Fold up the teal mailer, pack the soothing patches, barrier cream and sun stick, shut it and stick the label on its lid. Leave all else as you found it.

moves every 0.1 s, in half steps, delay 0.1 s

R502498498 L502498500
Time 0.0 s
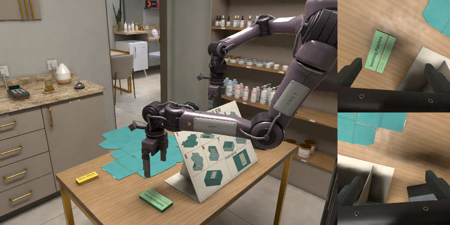C521 R557615558500600500544500590110e618517587 L488635458500600500544500590110e574583428

R502490498 L482478504501500504500
R502478500 L451448511504500507500
R502468500 L436424518507500515500
R502466500 L443414527511500520500
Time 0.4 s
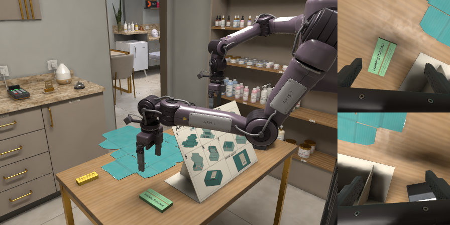C521 R557612558500600500544500590110e619516588 L481628460496600502544500590110e571581429

R502466500 L459412536512500526500
R503468497e498480500 L474410541513500530500
R503468497e493468495 L485412544515500531500
R504466499e492464494 L492414545516500533500
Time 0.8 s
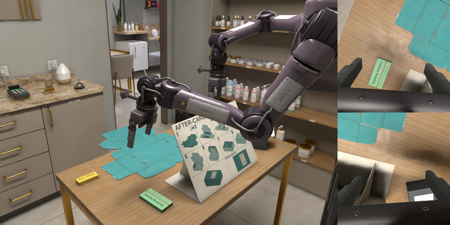C521 R557605558500600500544500590110e620512588 L473609468476596511544500590110e568580432

R502466498e497464497 L508420543515500531500
R502468498e497472497 L529422545515500529500
R502468498e497470495 L555432543512500524500
R504468499e496468493 L578450536508500517500
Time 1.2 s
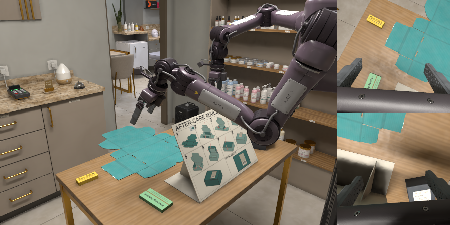C521 R557598558500600500544500590110e620505588 L476591479455586522544500590110e574582432

R502466498e499472494 L591464529507500511500
R502466498 L596472526504500507500
R502468498e499482496 L597476523503502505500
R500468498e498470492 L596476524503500505500
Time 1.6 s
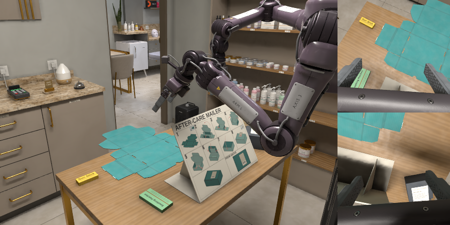C521 R557590558500600500544500590110e621498587 L499582486447581526544500590110e583587418

R502468498e500468492 L598476525501500506500
R502468498 L597476523501500504500
R502468498 L597474523503500503500
R502468500e501482494 L597474523503500505500
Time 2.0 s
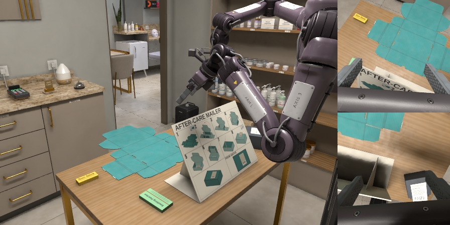C521 R557584557500600500544500590110e622493586 L518577491444578527544500590110e579584407

R502476500e501480494 L571484517
R502488498 L530494506
hold
L500500498
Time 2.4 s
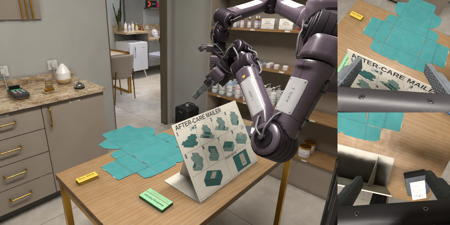C521 R557580558500600500544500590110e623490585 L530574494442577528544500590110e570580402

hold
hold
hold
R505496497 L503498495
L503498495
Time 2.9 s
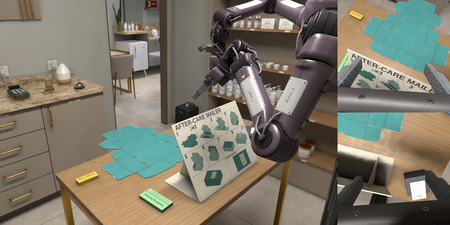C521 R557580558500600500544500590110e623490585 L530574494442577528544500590110e570580402

hold
L502498498
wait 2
B499502498
B498505495
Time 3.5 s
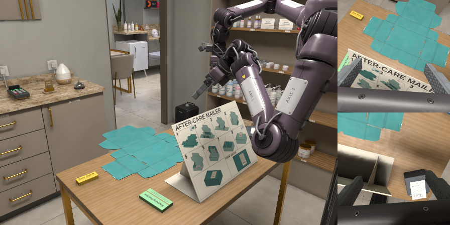C521 R558580557500600500544500590110e623490585 L530574494442577528544500590110e570580402

B497510492
B496514489
B494518486
B493521482
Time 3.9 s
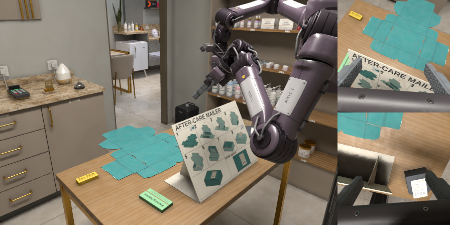C521 R560580556500600500546500589110e625490582 L530574493443577529546500589110e568580399

B492525479
B491528476
B489532473
B488536470
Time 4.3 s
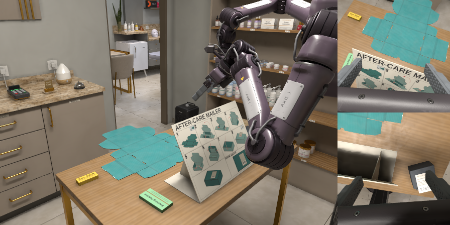C521 R564580549500600500552500586110e631490571 L531574488445577533551500586110e563580393

R501498494 B488539468
B487542465
B486546462
B485549459
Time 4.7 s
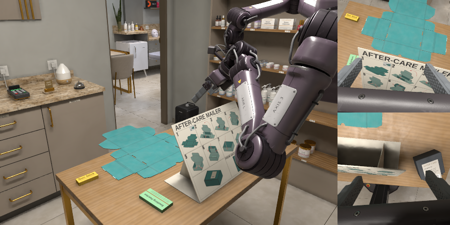C521 R570580539500600500560500580110e639490554 L531574481449577538560500580110e554580383

B485551457
B484553455
B483556453
B482559451
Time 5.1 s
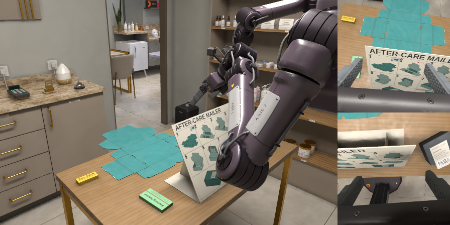C521 R576580524500600500570500572110e647490530 L530574472454577545570500572110e540580373

B482561450
B482563448
B481565446
B481566445
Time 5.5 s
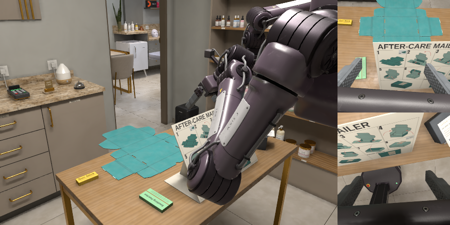C521 R581580506500600500580500560110e652490501 L528574462461577551580500560110e521580362

B480567444
B480568443
B480569442
B480570442
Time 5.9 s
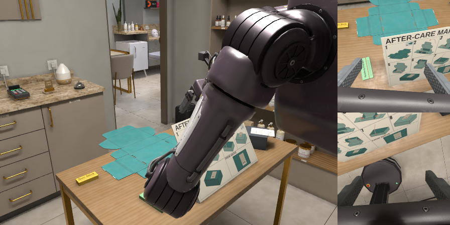C521 R584580485500600500589500545110e652490468 L523574451471577557589500545110e500580354

B480570442
B480571442
B480570442
B480570442
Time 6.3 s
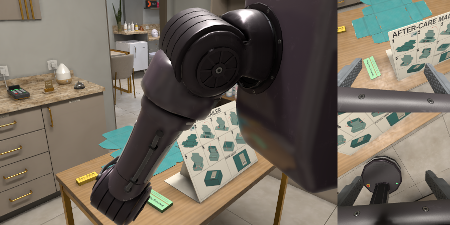C521 R582580464500600500596500528110e646490434 L516574441482577561596500528110e476580350

B480570442
B480569442
B480567443
B480566445
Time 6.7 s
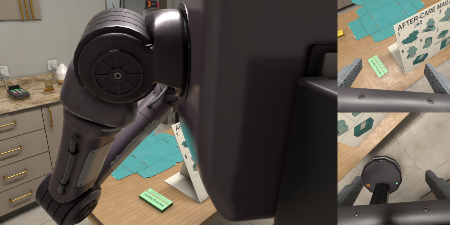C521 R577580443500600500599500510110e635490402 L508574432493577564599500511110e452580350

B481565446
B482564447
B482562449
B482560450
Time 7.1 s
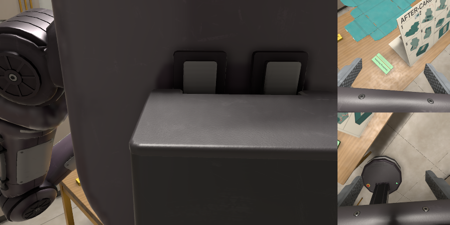C521 R567580422500600500600500492110e614490369 L498574425505577564600500492110e424580355

B483557452
B483555454
B484552457
B485550459
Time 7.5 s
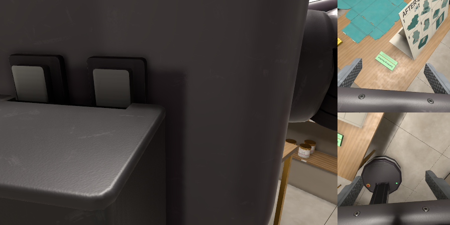C521 R558580409500600500598500479110e601490353 L490574421514577563598500479110e410580360

B486547460
B486544463
B487540466
B488537469
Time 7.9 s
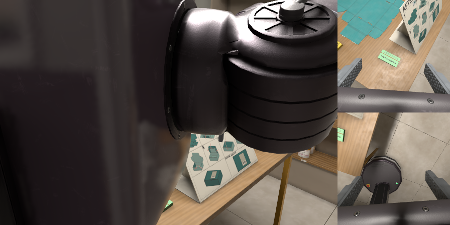C521 R548580399500600500594500467110e584490337 L482574418521577560594500467110e396580367

B489534472
B490530475
B492526478
B493523481
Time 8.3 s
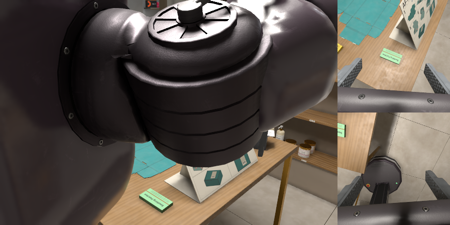C521 R539580390500600500591500458110e568490325 L475574417527577558591500458110e384580375

B494519484
B495515487
B496511490
B497508493
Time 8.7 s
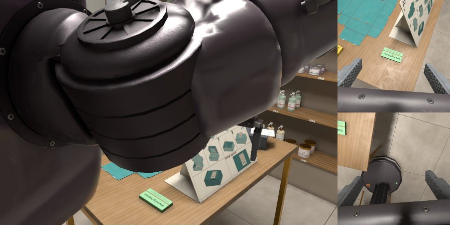C521 R535580388500600500589500454110e562490322 L472574417529577557589500454110e380580378

hold
B500502499
B500505498
B500511495
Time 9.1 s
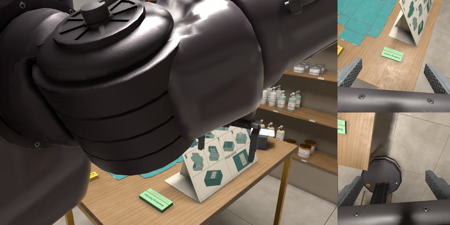C521 R534580386500600500588500453110e560490320 L472574416530577557588500453110e379580379

B500516493
B500521491
B500526489
B501531486
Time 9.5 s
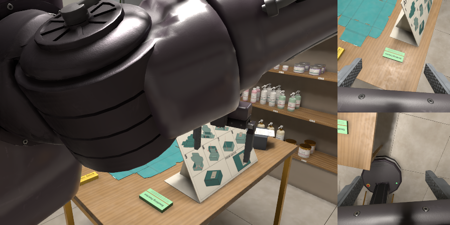C521 R531580387500600500587500451110e555490321 L469574419531577556587500451110e374580383

B501535484
B501539482
B501544480
B501547479
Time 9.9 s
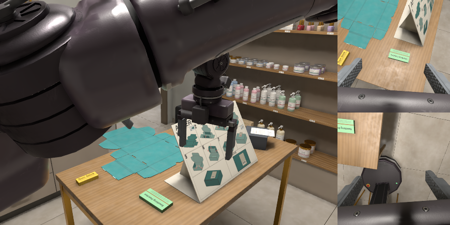C521 R521580390500600500585500447110e542490323 L461574425534577554585500447110e365580394

B501551478
B501554476
B501557474
B501559473
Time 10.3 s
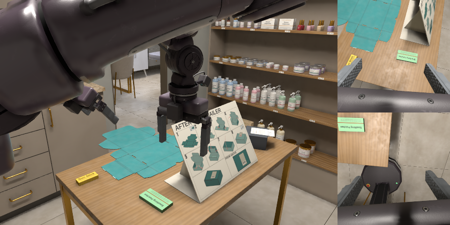C521 R507580395500600500581500441110e523490327 L449574434537577552581500441110e352580410

B502562472
B502564471
B502565471
B502566470
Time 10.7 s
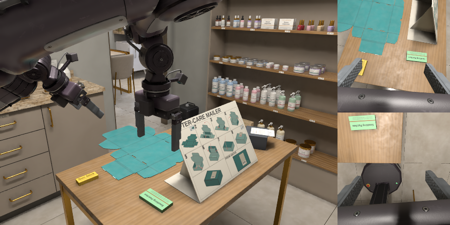C521 R489580404500600500575500433110e496490335 L435574448542577548575500434110e334580436

B502567470
B501568470
B501568470
B502568469
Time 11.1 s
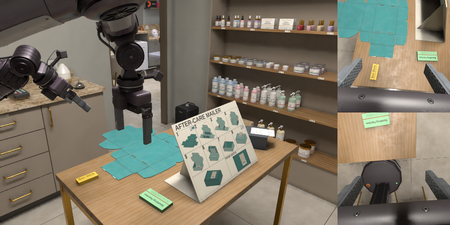C521 R474580413500600500569500428110e478490342 L424574461546577544569500428110e324580455

B502566470
B502565471
B502563471
B502562472
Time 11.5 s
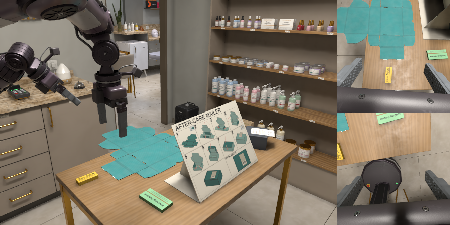C521 R457580425500600500561500421110e450490356 L412574478551577539561500421110e311580486

B501560473
B501557474
B501554476
B501551478
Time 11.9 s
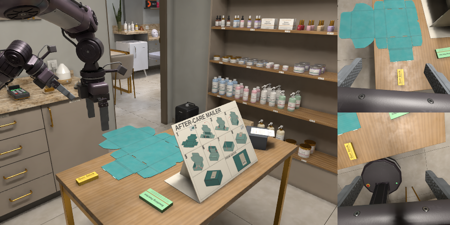C521 R445580435500600500555500417110e436490364 L404574491553577535555500417110e305580503

B501547479
B501543480
B501540482
B501536484
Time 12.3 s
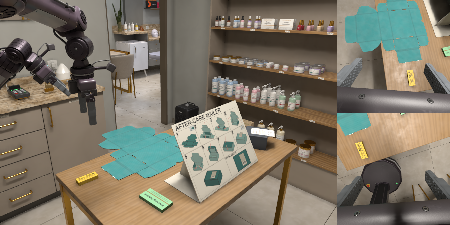C521 R435580445500600500549500413110e422490375 L398574504556577532550500413110e300580522

B501531486
B500526488
B500521490
B500516493
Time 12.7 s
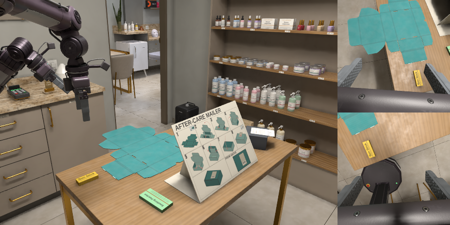C521 R429580452500600500546500411110e413490383 L395574512557577529546500411110e297580535

B500511495
B500506497
B500503497
B500505492
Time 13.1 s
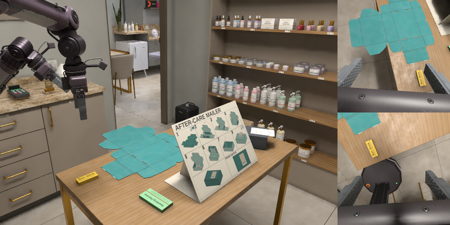C521 R427580455500600500544500410110e409490385 L393574515557577528544500410110e296580539

B500512483
B500520472
B501527462
B502533454
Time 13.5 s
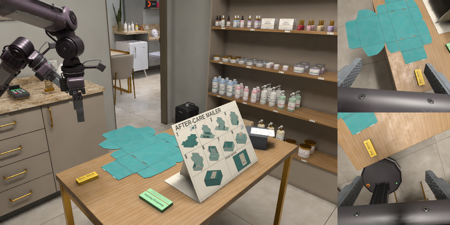C521 R426580451500600500539501408110e404490384 L395574514559577526540500408110e299580544

B502538447
B502543439
B503546433
B503550428
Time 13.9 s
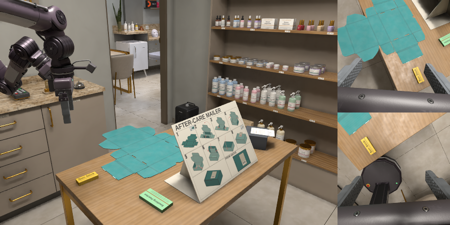C521 R418580447500600500524500403110e387490384 L399574514562577516524500403110e309580558

B503552425
B504554422
B505555421
B504555422
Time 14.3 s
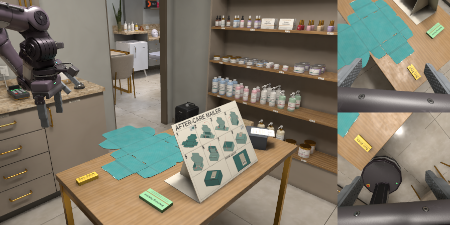C521 R407580441500600500501500400110e362490387 L403574511564577501501500400110e326580575

B504553424
B504551426
B503549429
B502545435
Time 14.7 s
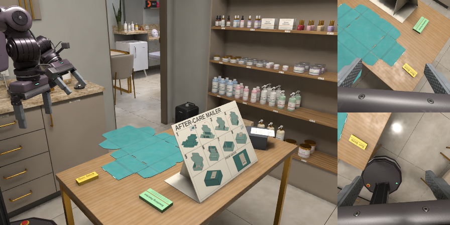C521 R396580439500600500477500403110e339490397 L408574507562577486478500402110e348580587

B502540443
B502535450
B501530458
B501524466
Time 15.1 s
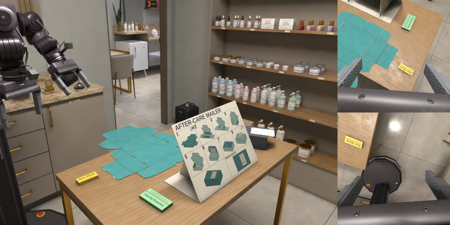C521 R386580439500600500460500408110e322490408 L411574504559577475460500408110e366580593

B501517476
B500509486
B500504495
B502505498
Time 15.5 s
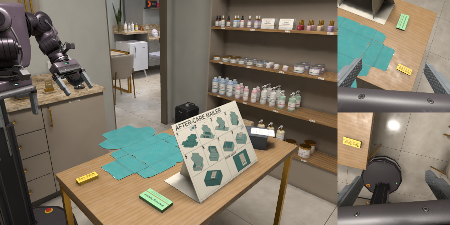C521 R383580440500600500453500412110e316490413 L412574502556577470453500412110e375580595

B505511496
B509518493
B512526491
B515533489
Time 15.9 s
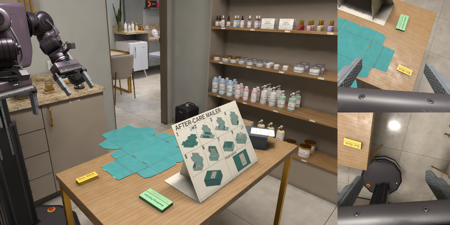C521 R384580440500600500452501412110e318490416 L414574502557577470452501412110e379580597

B518539486
B521544483
B523548482
B525552481
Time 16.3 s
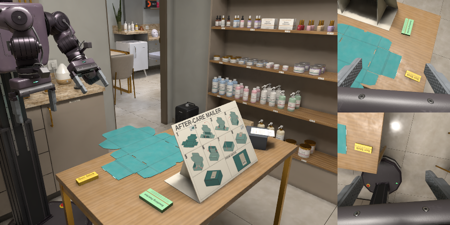C521 R396580449500600500448500414110e328490427 L429574510555577467449500414110e396580605

B527556479
B528559478
B529561477
B530562477
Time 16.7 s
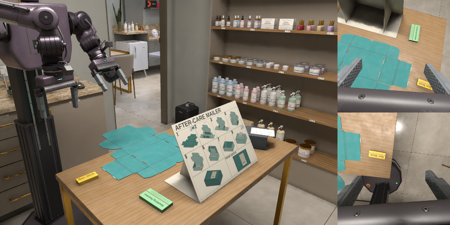C521 R414580460500600500442500418110e347490445 L451574518552577463442500418110e430580617

B530563477
B530563477
B530561477
B529559478
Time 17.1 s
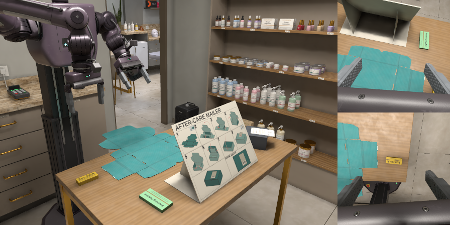C521 R431580469500600500437500422110e361490456 L472574525550577460437500422110e453580623

B527557479
B525554480
B523549482
B521543484
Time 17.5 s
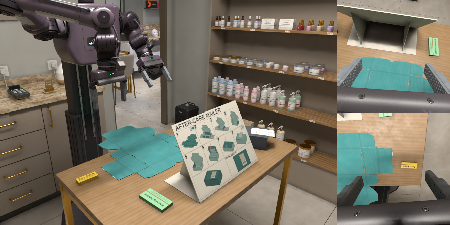C521 R451580478500600500432500427110e382490471 L497574531547577456432500427110e487580631

B518538486
B515533488
B512527490
B509520492
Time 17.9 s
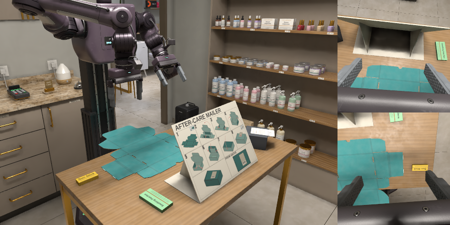C521 R462580482500600500429500430110e391490477 L509574533545577455429500429110e501580633

B506513495
hold
hold
hold
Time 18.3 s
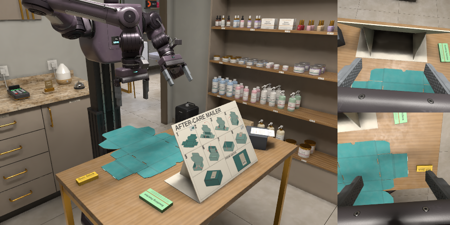C521 R467580484500600500428500431110e395490479 L515574534544577454428500431110e508580634

hold
hold
hold
hold
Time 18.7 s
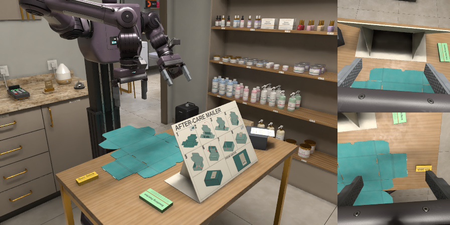C521 R466580483500600500428500431110e395490479 L513574533545577454428500431110e508580634

hold
hold
hold
hold
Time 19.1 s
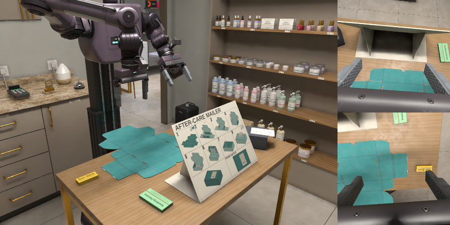C521 R466580483500600500428500431110e395490479 L514574534544577454428500431110e508580634

L500498498500502498500
L497498486499508494500
L493498469497518486500
L485500450497530478500
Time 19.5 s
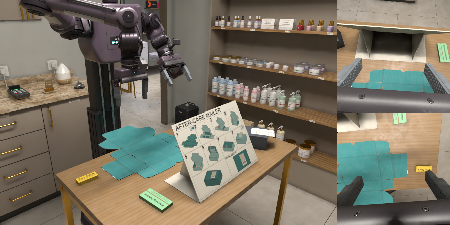C521 R466580483500600500428500431110e395490479 L514574532545576452426501433110e508580633

L477504435498540472500
L468514429499550467500
L457528428502560465500
L453550435508566463500e548458477
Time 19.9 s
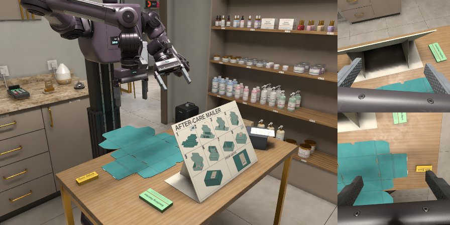C521 R466580483500600500428500431110e395490479 L509576518543566438412517456110e517574629

L452574451517572465500e554450477
L460600478526574471500e553444482
L478622513536572478500e551440489
L507636548546564484500e550436493
